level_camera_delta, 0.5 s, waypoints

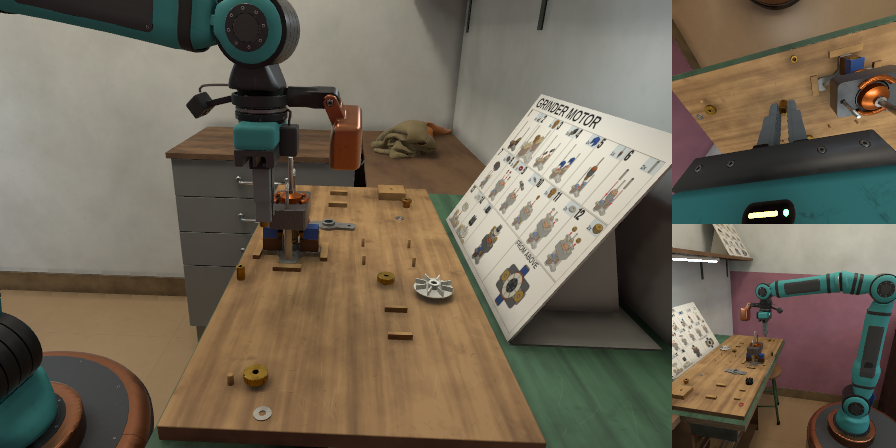R -90 217 579, 0 100 0, 4 0 100, 11. Camera 357, 1 38 93, 100 -2 0

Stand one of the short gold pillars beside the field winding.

R522451584501500500489
